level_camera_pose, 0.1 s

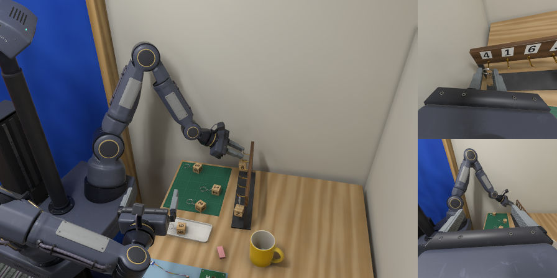R -159 709 690, 8 7 99, 100 -1 -8, 110. L 106 945 1141, 84 54 3, -16 30 -94, 24. Camera 1883, -1 61 79, 100 2 0
R460677422508507599600499492110 L526736535584554503484530406024

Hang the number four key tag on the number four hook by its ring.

R460677423508507599600499492110 L529738535584554503484531406000
